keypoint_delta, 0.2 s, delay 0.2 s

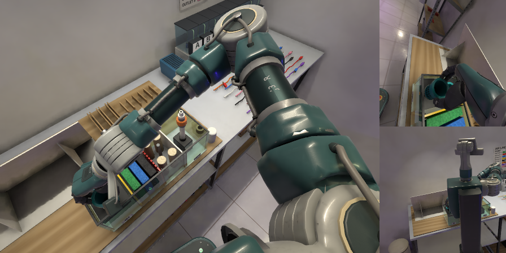R -236 518 142, 0 100 -1, -98 0 -20, 52, tips 15 12 124, 24 79 125, 6 80 125, -10 43 56, -22 42 51. Base. Head -28 54. Camera 710, 0 81 58, 100 0 0

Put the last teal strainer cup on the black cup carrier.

R500511500486499496515499502t501513499i499494500m500494499r500500500l501500500 B500500500
